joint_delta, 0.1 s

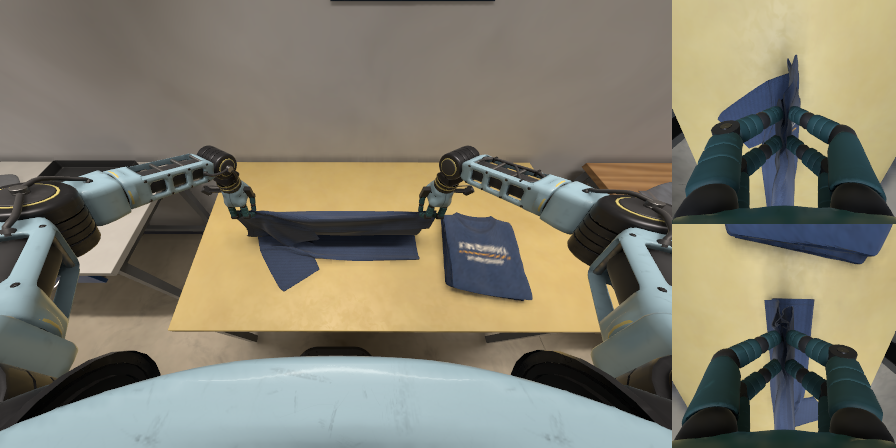R joints 71 44 -93 69 81 -67 -153, 555 -301 229, 5 0 -100, -100 0 -5, 2, tips 18 -10 129, 19 9 129, -19 8 129, -19 -10 130. L joints 77 42 -103 69 -93 63 29, 557 291 229, 5 0 -100, 100 0 5, 2, tips 19 10 129, 19 -8 128, -19 -8 128, -19 8 129. Torso joints 944. Base. Head 0 57. Camera 125 0 830, 54 0 -84, 0 -100 0

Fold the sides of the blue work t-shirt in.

R482533492558475528535498t500525485i500465473m500464472r500537472 L489532487558470471538498t500475484i500535473m500535473r500465473 B500500500 E499500
